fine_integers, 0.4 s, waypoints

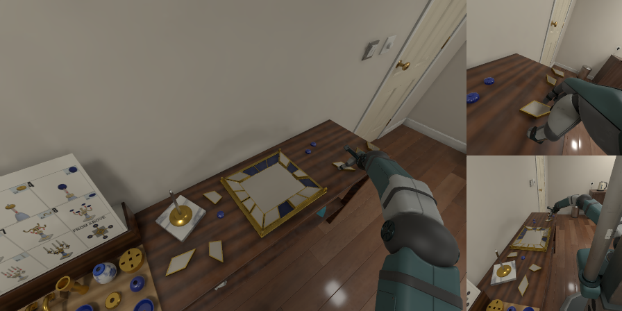R 733 448 862, -2 42 -91, 100 3 0, 39, tips 15 9 124, 15 84 126, 7 43 74. Base. Head 57 46. Camera -16 241 1514, 38 59 -72, 84 -54 0
73300,44753,86248,-19423,-20099,-4292,3937,1508,918,12433,1470,8408,12560,663,4304,7409,0,0,0,10001,7980

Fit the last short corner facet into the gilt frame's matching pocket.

73243,44787,86299,-19407,-20104,-4289,3986,1503,910,12432,1467,8387,12559,663,4305,7421,3599,5,35,9991,7984
